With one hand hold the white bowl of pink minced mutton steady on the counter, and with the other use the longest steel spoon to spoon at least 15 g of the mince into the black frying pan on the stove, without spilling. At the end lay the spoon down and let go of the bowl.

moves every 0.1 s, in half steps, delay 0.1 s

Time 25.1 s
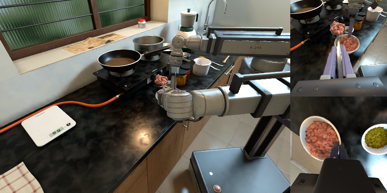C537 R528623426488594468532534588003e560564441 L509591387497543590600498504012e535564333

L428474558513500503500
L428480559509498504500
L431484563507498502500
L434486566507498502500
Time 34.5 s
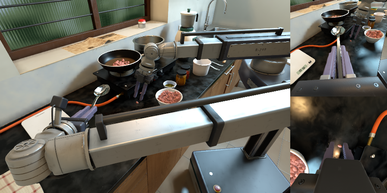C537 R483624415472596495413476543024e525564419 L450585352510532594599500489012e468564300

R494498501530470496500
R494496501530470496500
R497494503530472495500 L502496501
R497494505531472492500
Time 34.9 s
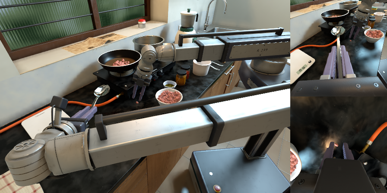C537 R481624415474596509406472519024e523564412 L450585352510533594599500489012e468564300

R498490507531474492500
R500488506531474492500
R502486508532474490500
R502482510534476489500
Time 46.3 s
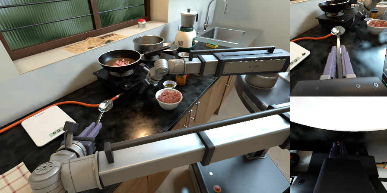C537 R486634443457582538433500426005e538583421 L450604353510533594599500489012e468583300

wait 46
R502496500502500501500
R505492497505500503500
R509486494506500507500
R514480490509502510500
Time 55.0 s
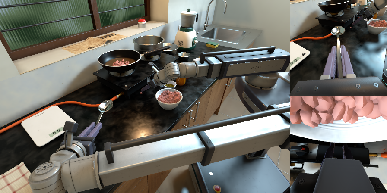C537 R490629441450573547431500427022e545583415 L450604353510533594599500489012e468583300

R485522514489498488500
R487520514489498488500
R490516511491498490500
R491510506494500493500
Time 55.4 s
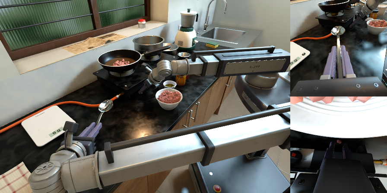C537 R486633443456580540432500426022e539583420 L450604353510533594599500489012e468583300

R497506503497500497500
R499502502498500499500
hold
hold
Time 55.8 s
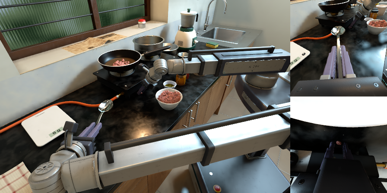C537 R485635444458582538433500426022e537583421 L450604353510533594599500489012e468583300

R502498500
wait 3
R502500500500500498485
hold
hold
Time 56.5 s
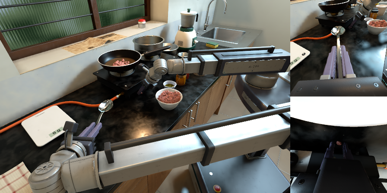C537 R485635444458583538433500426022e537583421 L450604353510533594599500489012e468583300

hold
hold
hold
hold
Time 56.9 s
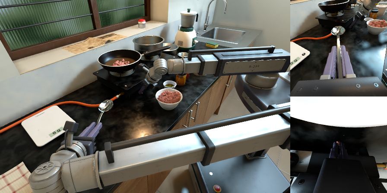C537 R486635444458583538433500426004e537583421 L450604353510533594599500489012e468583300

R500496500503500503500
R501490498505500505500
R507482494509500510500
R514474488512500514500
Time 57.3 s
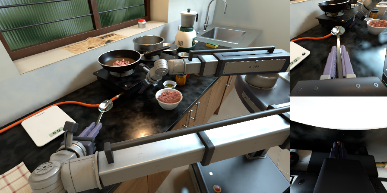C537 R486633443456580540433500426003e539583420 L450604353510533594599500489012e468583300

R523466484515502517500
R529460478518504520500
R533458477518504520500
R530460480517504518500
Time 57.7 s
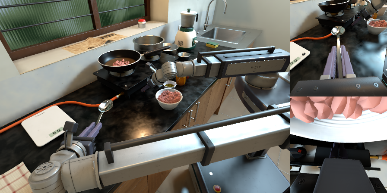C537 R491627439448569549431500427003e549583412 L450604353510533594599500489012e468583300

R523468486514504513500
R514478488508502508500
R507488494
hold
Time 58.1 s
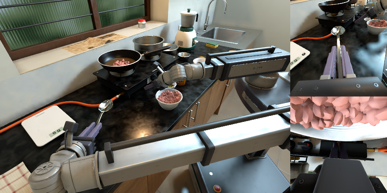C537 R494622437444562554430500428003e554583408 L450604353510533594599500489012e468583300

R502498501
R502498501500500500500
hold
hold
R500498500
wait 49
R504494499502500501500
R509488496505502505500
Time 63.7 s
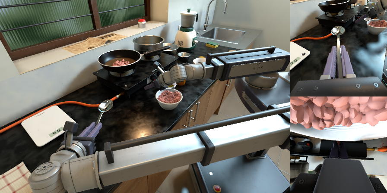C537 R494622437444562555430500428003e554583408 L450604353510533594599500489012e468583300

R516478492508504508500
R521472486511506512500
R529466478514508513500
R538462470514510513500
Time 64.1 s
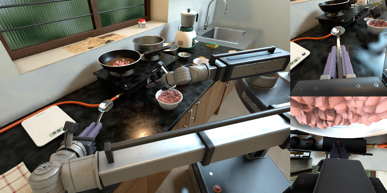C537 R498617434442555561428500431003e558583403 L450604353510533594599500489012e468583300

R541468459513510511500
R542476452508510508500
R538484447505510505500
R538490447503510503500
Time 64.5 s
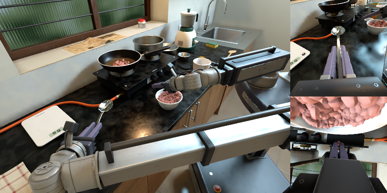C537 R506613425444547568423500436003e564583393 L450604353510533594599500489012e468583300

R541498450500512500500
R545508458497512497500
R540520471492510492500
R531530484487508491500
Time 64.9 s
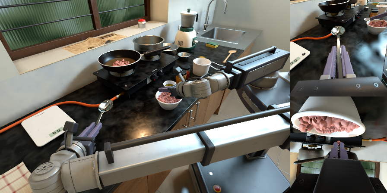C537 R514614417449549571419501442003e568583385 L450604353510533594599500489012e468583300

R521528493488506493500
R514520497490504494520
hold
R502502501
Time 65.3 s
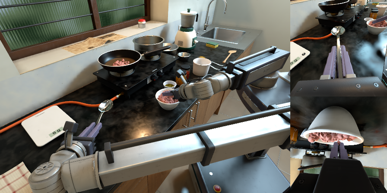C537 R517618416454556569417500444003e568583385 L450604353510533594599500489012e468583300

hold
hold
hold
hold
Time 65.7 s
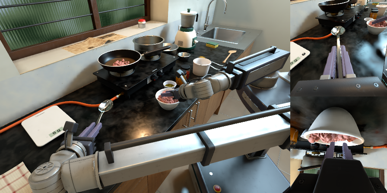C537 R517618416454556569417500444023e568583385 L450604353510533594599500489012e468583300

hold
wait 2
R503494505502502501500
R504486509507502502500
R510474514514504505500 L504496501
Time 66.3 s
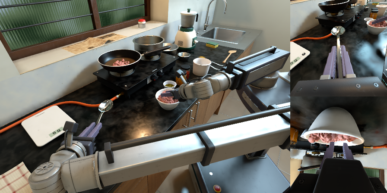C537 R517618416454555570417500445023e568583385 L450604353510533594599500489012e468583300

R517462518520506505500 L507496502
R543460516521512503500 L514496505
R567466506520518497500 L519498510500502500500
R587480492514520490500 L526496512
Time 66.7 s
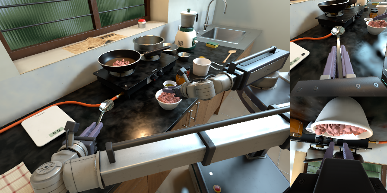C537 R523611419457545578414505450023e572583383 L452604353510533594599500489012e470583301

R592496481509520485500 L528496513502504500500
R596508473502520483500 L530496513
R591518469496520483500 L531498515
R572538467483516482500 L531498515500502500500
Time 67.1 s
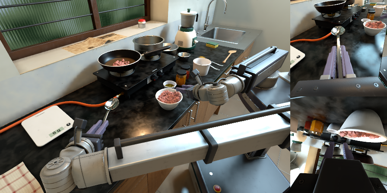C537 R540611415472545585409515462023e579583377 L457604356512532594599500487012e475583303

R551558464473512482500 L531498515500504500500
R537568460465510482500 L530496513
R536568456463510483500 L530498513500504500500
R542562452463510483500 L531496515
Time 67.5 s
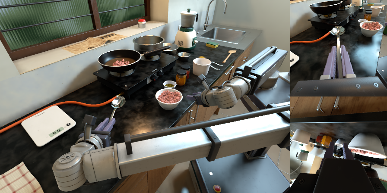C537 R550622408484562577408520466023e579583376 L463604358514532594599500485012e479583306

R545558449463510483500 L531496515500504500500
R544552447464512480500 L531496515
R544546447464514480500 L531496515
R544540447465516482500 L531496515500502500500
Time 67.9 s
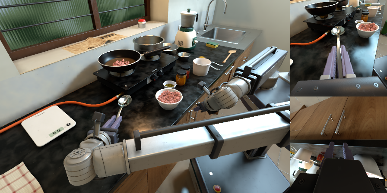C537 R559633398498579561408523467023e579583376 L469604361516532593599500483012e484583308

R544534447465516484500 L531496515500504502500
R542528446467518484500 L531496515
R540524446468520481500 L531498515502504500500
R538518447468520481500 L532498512
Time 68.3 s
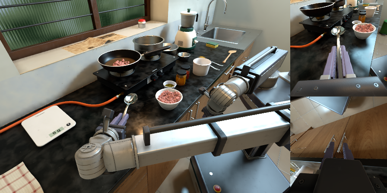C537 R567639387514590542408527472023e578583377 L475604364517533593598500481012e489583311

R535512450469520483500 L530498513
R528506458474518486500 L528496512500502500500
R522500465479516489500 L521496511
R514498476485512491500 L514498507500502500500
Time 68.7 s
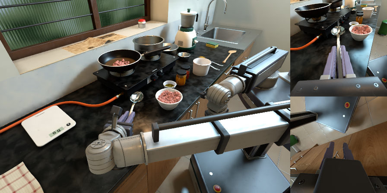C537 R574642378528594521408532479023e576583380 L480604366519532593598500480012e493583313

R508498483490508494500 L509498504
hold
R501500498
hold
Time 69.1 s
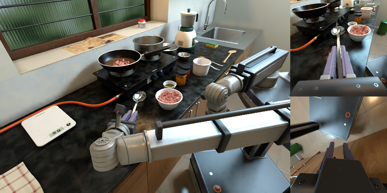C537 R575642375532594515408534481023e576583381 L482604367520533592598500479012e494583314

hold
L502496501
R500502500 L502500501
R500512500e500514500 L500510502e500514500
R500528500e500528500 L500526500e498528500
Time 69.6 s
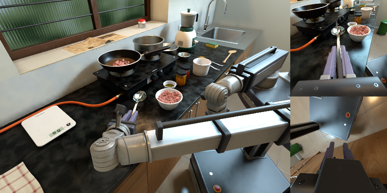C537 R575642375532594515408534481023e576584380 L482604367520532593598500479012e494584314

R502544501e502542501 L500542500e500542500
R502556501e507548502 L502556500e500548502
R500562502e507550502 L500560500e500550502
R500562500e504550501 L500558502e500550502
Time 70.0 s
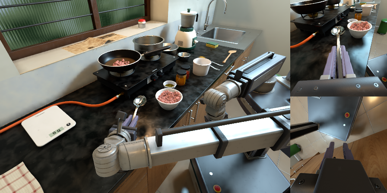C537 R575651375531594514408533481023e576593381 L482613367520533592598500479012e494593314

R500560500e502550500 L500554502e499550502
R500558500e500548500 L500552502e500548500
R500558502e500548500 L500550500e500548500
R500556502e500550500 L500550500e500550498
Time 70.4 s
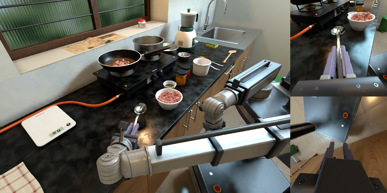C537 R575661375530594514407533481023e576603381 L482623367520534592598500479012e494603314

R502556500e500550500 L502548500e500550498
R502548500e495550497 L502542500e500550498
R500534500e495536497 L500528500e500536498
hold
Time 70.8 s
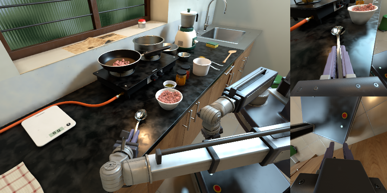C537 R575671375532594515408534481023e576613381 L482632367520533592598500479012e494613314

hold
hold
hold
L500498502500500500533
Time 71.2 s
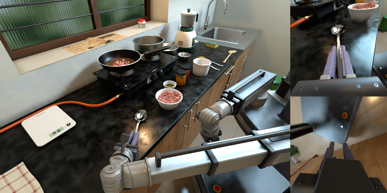C537 R575671375532594515408534481023e576613380 L482633367520532593598500479012e494613314

hold
hold
L502498500
hold
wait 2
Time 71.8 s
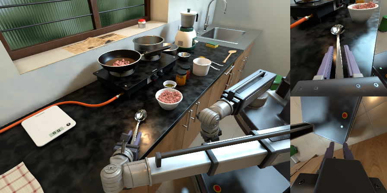C537 R575672375532594515408534481023e576613380 L482633367520532593598500479038e494613314

hold
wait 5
L498500500
hold
hold
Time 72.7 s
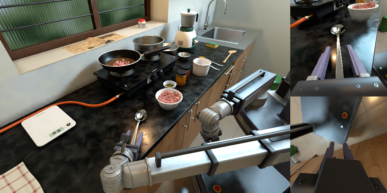C537 R575672375532594515408534481023e576613380 L482633367520532593598500479045e494613314

hold
R502496500 L502496501
R502486500e500488500 L502486501e500488500
R500470502e500472500 L500470500e500472500
R500452502e498458499 L500452500e498458499
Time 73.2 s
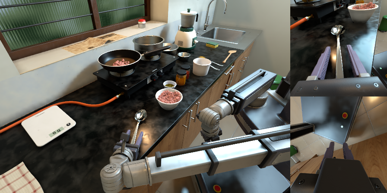C537 R575669375532594515408534481023e576611380 L482631367520532593598500479045e494611314

R500440502e493452498 L500440500e500452498
R500436500e493450496 L500436502e500450498
R500438500e495450497 L500440500498500500500e500450498
R500438500e498450499 L500444500e500450500
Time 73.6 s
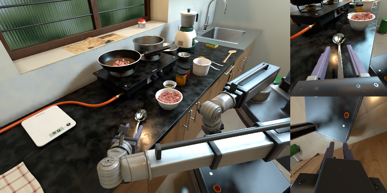C537 R575659375533593515409536481023e575601380 L482620367520531593598500479045e494601314

R500446500e502452501 L500450500e500452500
R500460500e507458504 L500464502e500458502
hold
hold
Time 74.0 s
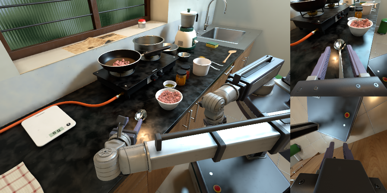C537 R575651375532594515408534481023e576593380 L482613367520532593598500479045e494593314

R500500500
hold
hold
hold
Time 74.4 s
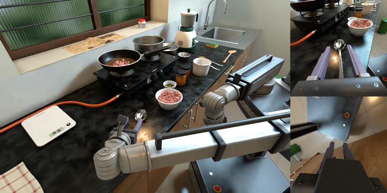C537 R575652375532594515408534481023e576593380 L482613367520532593598500479045e494593314

hold
hold
hold
hold
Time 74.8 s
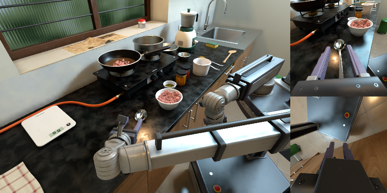C537 R575652375532594515408534481023e576593380 L482613367520532593598500479045e494593314

hold
hold
hold
hold
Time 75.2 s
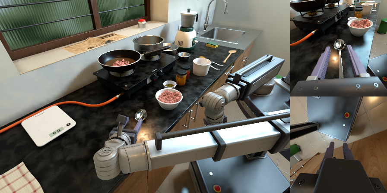C537 R575652375532594515408534481023e576593380 L482613367520532593598500479045e494593314

done
